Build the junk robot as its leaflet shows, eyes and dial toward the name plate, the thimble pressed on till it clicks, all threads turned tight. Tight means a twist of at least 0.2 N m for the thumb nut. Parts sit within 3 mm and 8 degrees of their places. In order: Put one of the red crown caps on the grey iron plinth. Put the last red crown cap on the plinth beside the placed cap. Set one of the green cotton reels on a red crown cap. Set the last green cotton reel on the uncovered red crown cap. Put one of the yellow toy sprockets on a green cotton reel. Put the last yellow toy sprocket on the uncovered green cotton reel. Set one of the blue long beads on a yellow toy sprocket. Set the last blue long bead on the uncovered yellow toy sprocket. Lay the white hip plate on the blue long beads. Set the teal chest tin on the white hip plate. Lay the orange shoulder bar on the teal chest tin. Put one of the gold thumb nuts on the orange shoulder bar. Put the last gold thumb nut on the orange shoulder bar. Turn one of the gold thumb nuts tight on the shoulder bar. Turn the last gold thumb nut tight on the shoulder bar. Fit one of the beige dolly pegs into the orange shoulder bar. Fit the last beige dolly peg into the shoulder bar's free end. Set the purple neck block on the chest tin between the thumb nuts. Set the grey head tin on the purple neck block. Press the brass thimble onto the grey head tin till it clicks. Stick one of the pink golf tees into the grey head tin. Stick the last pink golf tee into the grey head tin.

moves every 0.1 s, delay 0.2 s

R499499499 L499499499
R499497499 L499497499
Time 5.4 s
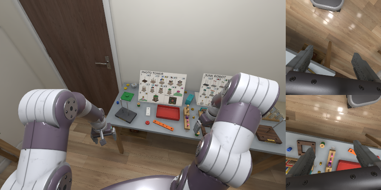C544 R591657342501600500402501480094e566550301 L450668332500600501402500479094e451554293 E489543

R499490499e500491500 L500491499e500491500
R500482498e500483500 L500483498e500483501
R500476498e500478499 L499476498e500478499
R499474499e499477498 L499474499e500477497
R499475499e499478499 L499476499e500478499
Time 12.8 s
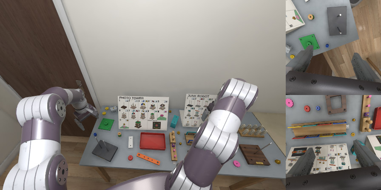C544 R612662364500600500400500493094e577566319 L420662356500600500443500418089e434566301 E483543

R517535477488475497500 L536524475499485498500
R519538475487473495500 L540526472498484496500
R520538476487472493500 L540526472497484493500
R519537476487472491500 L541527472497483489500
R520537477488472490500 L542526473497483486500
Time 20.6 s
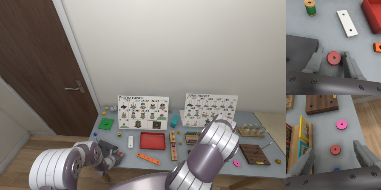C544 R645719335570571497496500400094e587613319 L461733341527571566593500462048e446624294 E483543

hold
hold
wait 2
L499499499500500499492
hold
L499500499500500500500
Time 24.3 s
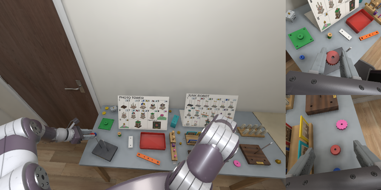C544 R645719335570571497496500400094e587613319 L423679347556571543561500421034e413581290 E483543

L501505500
L500502499
hold
hold
hold
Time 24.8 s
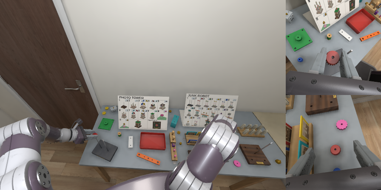C544 R645719335570571497496500400094e587613319 L425682348556571543561500421034e414584292 E483543

hold
L499502499
L500504499
L500505499
L500505499
hold
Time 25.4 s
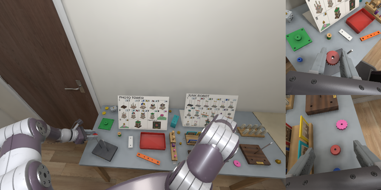C544 R645719335570571497496500400094e587613319 L425683348556571543561500421034e414585292 E483543

hold
hold
L499503499
L499506499
L500506499
L499504499
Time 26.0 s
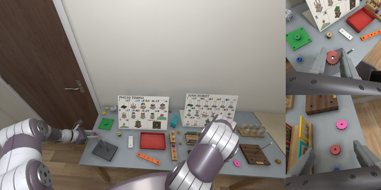C544 R645719335570571497496500400094e587613320 L425684349556571543561500421034e413586293 E483543

L499503498
L499502496
L499502495
L499502496
L500502497499500500500
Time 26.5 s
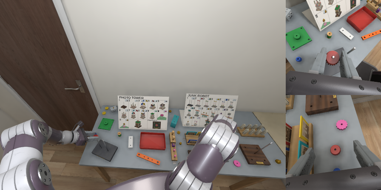C544 R645719335570571497496500400094e587613319 L425687348556570543561500421034e413588293 E483543

L500502498
hold
hold
hold
L499510498
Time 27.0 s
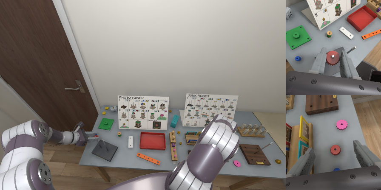C544 R645719335570571497496500400094e587613319 L425688348556571543561500421034e413589293 E483543

L499521498
L500531498
L500538498
L500541498
L500541498
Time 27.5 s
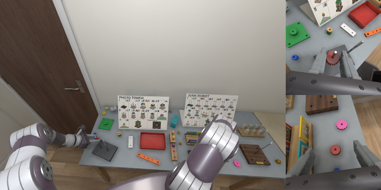C544 R645719335570571497496500400094e587613319 L425698348556571543561500421034e411596295 E483543

L500541498
L500540498
L500536498
L500529497
L500518498
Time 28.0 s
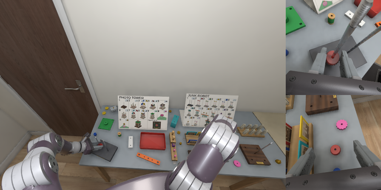C544 R645719335570571497496500400094e587613319 L425720348556570543561500421034e410616297 E483543

L500509498
L500503498
hold
hold
L500500498500500500514
hold
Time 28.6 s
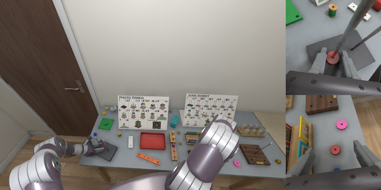C544 R645719335570571497496500400094e587613319 L425727348556571543561500421034e410625297 E483543

hold
hold
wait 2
R492508498501500500461 L497492500
R486516497 L493485498500501500500
R489512497 L484484489500503500500
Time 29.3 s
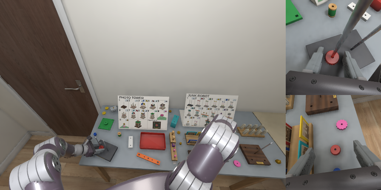C544 R645719335570571497496500400094e587613319 L425728348556571543561500421048e410625297 E483543

L477486478500505500500
L482488463500505499500
R499499499 L492492451500504499500
L499495455500503500500
L501496467
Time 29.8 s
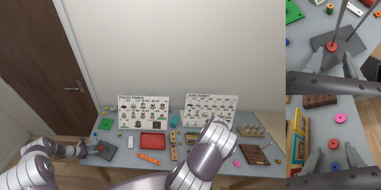C544 R641724334570571497496500400055e586617320 L417721339558571540557500418048e403618292 E483543

L501498482
L501499493499501499500
L500500498
hold
R501499499
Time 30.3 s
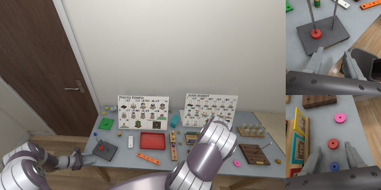C544 R641724334570571497496500400055e586618320 L417719325559571539555500416048e399614286 E483543

R506502498
R511506499
R515510499
R516512499
R513513499
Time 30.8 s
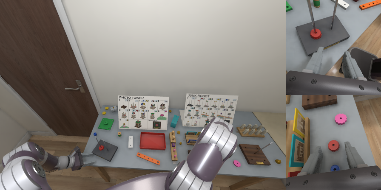C544 R644725334570571497496500400055e587619320 L417719325560571538554500416048e400614286 E483543

R510512499
R505510499
R502506500
R500502499
hold
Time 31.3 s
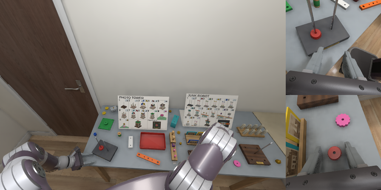C544 R650732334570571497496500400055e590628318 L417719325560571538554500416048e399614286 E483543

R499499499
hold
R500499499500500499473
hold
R500499499500500500500
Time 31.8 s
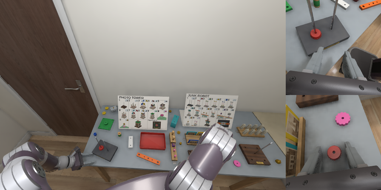C544 R650733334571571497496500400053e590629318 L417719325560571538554500416048e399614286 E483543

hold
hold
R499499499500500500492
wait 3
R500492499
R499482500
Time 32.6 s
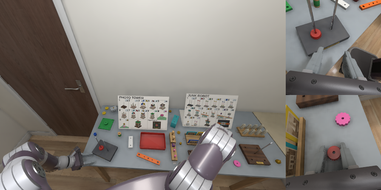C544 R650733334571571497496500400034e590629318 L417719325560571538554500416048e399614286 E483543

R491471500500503502500
R479465499500508505500
R464469499501514508500
R452478499501518510500
R446484500502520511500
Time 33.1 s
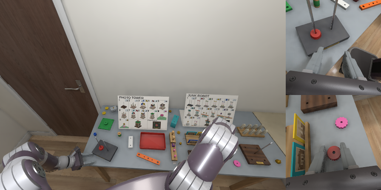C544 R646722335568573494491500400034e588616320 L417719325560571538554500416048e399614286 E483543

R443487501503521512500
R443488501504522513500
R442489502505522512500
R442489502507521511500
R442489503507521511500
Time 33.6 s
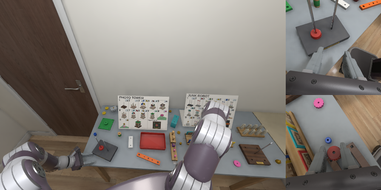C544 R618714335547585478457501410034e578599328 L417719324560571538554499416048e400614286 E483543

R442489503508522511500
R443490504509522510500
R444490504509521509500
R443489504509521508500
R444488504509521507500
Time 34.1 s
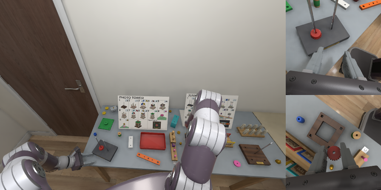C544 R587708337522595478426501433034e566587332 L417719324560571538554500416048e400614286 E483543

R445488504508521505500
R445489504506521503500
R445489504503521502500
R446489503501521502500
R446488503499521501500
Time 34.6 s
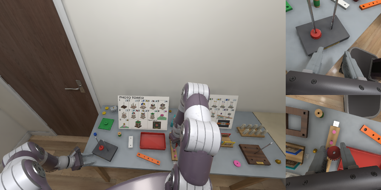C544 R556702340506599488406502466034e550578332 L417719324560571538554500416048e400614286 E483543

R446488502496521501500
R446488501494521501500
R445488501491521502500
R445488502489521503500
R444488502488522504500
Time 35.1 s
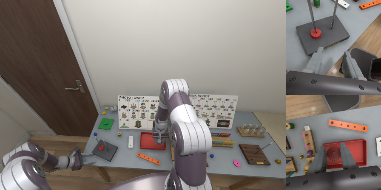C544 R527696341501598483400502504034e530573330 L417719324560571538554500416048e400614286 E483543

R443488502488522505500
R443487502489521506500
R443487502489521507500
R443487503489522508500
R443486504490522509500
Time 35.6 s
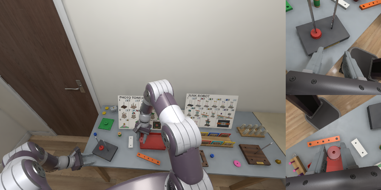C544 R497689342485593465409501542034e518576331 L417719324560571538554500416048e400614286 E483543

R442486504491521509500
R442486504491521510500
R442486505492522511500
R445486506493521511500
R455488505495517509500
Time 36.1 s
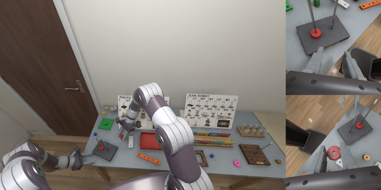C544 R466682343458581460431501573034e509580330 L417719324560571538554500416048e400614286 E483543

R468491504497513507500
R483495502498508505500
hold
hold
hold
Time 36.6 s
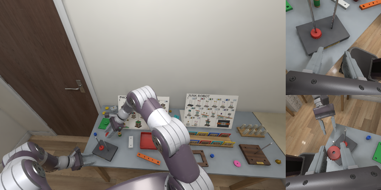C544 R445677345438571467453500588034e504582329 L418719324560571538554499416048e400614286 E483543

hold
hold
hold
R502499499
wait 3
R497500496
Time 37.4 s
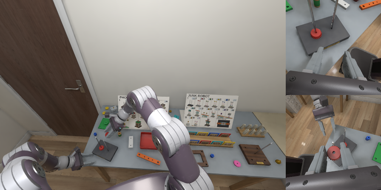C544 R445677345437570467454500589034e504582329 L417719324560571538554499416048e400614286 E483543

R492501493
R487502491
R485502490
R488505491
R492507493
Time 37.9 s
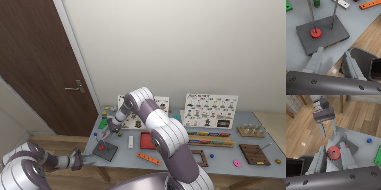C544 R440678343437570467454500589034e502583328 L417719324560571538554499416048e400614286 E483543

R497507495
R500504498
R501501500
R501500500
hold
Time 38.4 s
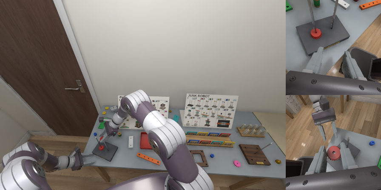C544 R437681340437570467454500589034e498586326 L417719324560571538554499416048e400614286 E483543

hold
R501501499
R501504499
R502505498
R502505498
hold
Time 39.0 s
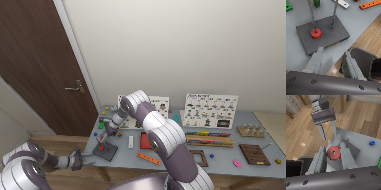C544 R437683340437570467454500589034e498587327 L417719324560571538554499416048e400614286 E483543

R501500499500500499500
hold
hold
R501502499
R501505499
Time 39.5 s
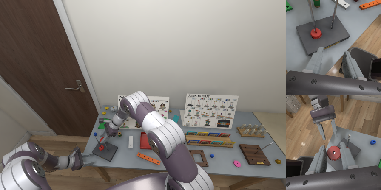C544 R437684340438571467454500589034e498588327 L418719324560571538554499416048e400614286 E483543

R502506499
R502505499
R500503499
R499501500
R498502501
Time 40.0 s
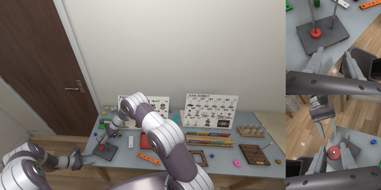C544 R437687340437571467454500589034e498590327 L418719324560571538554499416048e400614286 E483543

R498502501
R500503499
R501504499
hold
hold
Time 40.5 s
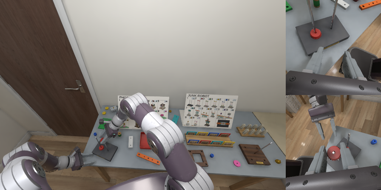C544 R436687341437571467454500589034e497591328 L417719325560571538554500416048e400614287 E483543

hold
R502500499 L501499500
R502497499
R502498500
R502499500
R502500498
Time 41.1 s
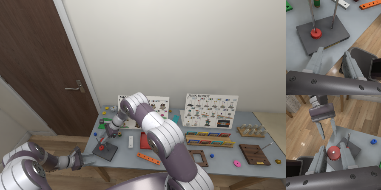C544 R437686340437571467454501589034e497590327 L418719324560571538554499416048e400614286 E483543

R501500496
R500500496
R500500496
R500501498
R501502499
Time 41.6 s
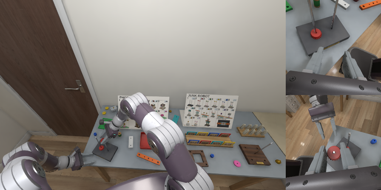C544 R437687340437571468454500589034e497590327 L417719324560571538554499416048e400614286 E483543

hold
R501500499
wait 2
R501510499
R501521499
R501532499
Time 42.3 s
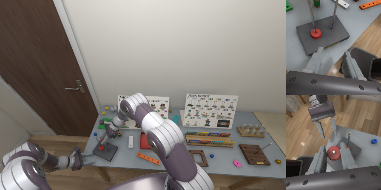C544 R437688340438571467454500589034e497591327 L417719324560571538554499416048e400614286 E483543

R501538498
R501541498
R502541498
R502541498
R502541498
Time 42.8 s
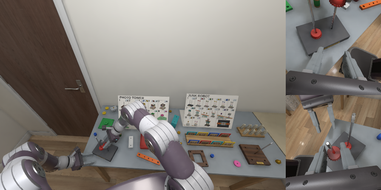C544 R436705340438571467454501589034e495606330 L418719324560571538554500416048e400614286 E483543

R502536498
R502529498
R502519498
R502510499
hold
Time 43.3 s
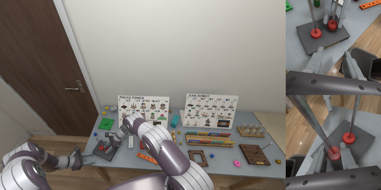C544 R436725340437570467454500589034e495626330 L418719324560571538554500416048e400614286 E483543

hold
hold
R502500498500500500514
hold
hold
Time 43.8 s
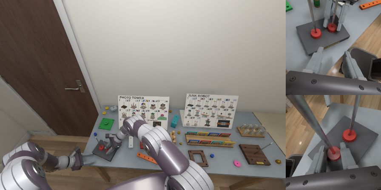C544 R436728340437571467454500589034e495629330 L418719324560571538554499416048e400614286 E483543

R501498500
hold
hold
hold
R501492500
R502483500500502500500
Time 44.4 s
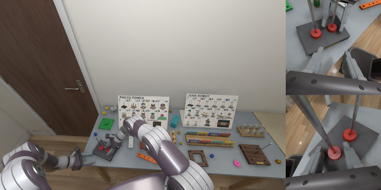C544 R437728340437571467454500589048e495629330 L418719324560571538554499416048e400614286 E483543

R509472499500509500500
R520465498500515500500
R536473494500513500500
R549485491500509500500
R555492490500506500500
